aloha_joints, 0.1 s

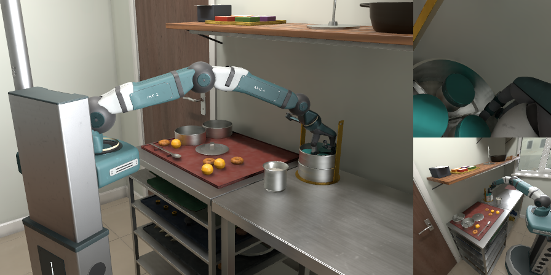R joints 41 67 47 27 -5, 664 -502 98, -1 -6 -100, 80 -60 3, 37, tips 15 10 124, 14 80 126, 6 44 63. Torso joints 732. Base. Camera -692 -980 636, 76 57 -32, 59 -80 -2
[0.710, 1.170, 0.821, 0.474, -0.088, 0.38, 0.015, 0.010, 0.124, 0.014, 0.080, 0.126, 0.006, 0.044, 0.063, 0.732, 0.000, 0.000, 0.000]

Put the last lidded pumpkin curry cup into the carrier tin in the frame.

[0.709, 1.153, 0.822, 0.489, -0.087, 0.42, 0.015, 0.009, 0.124, 0.014, 0.085, 0.126, 0.006, 0.043, 0.071, 0.732, 0.000, 0.000, 0.000]
